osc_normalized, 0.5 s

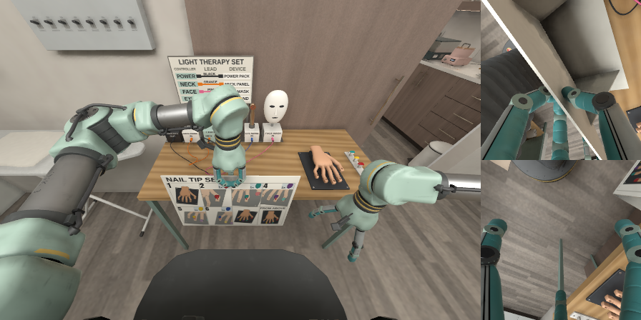R 311 -310 983, 0 0 -100, 100 0 0, 142, tips 0 -83 147, 71 41 146, -71 41 147. L 407 27 1090, -3 0 -100, 100 1 -3, 0, tips 0 9 146, 5 -4 145, -5 -4 145. Base. Head 0 45. Camera 108 -2 1487, 70 0 -71, 0 -100 0

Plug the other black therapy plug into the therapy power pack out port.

[0.000, 0.000, 0.000, 0.000, 0.000, 0.000, -1.00, 0.000, 0.000, 0.000, 0.000, 0.000, 0.000, 0.000, 0.000, 0.000, 0.000, 0.000, 0.000, 0.000, 0.000, 0.000, 0.58, 0.000, 0.000, 0.000, 0.000, 0.000, 0.000, 0.000, 0.000, 0.000, 0.000, 0.000, 0.000, 0.000, 0.000]
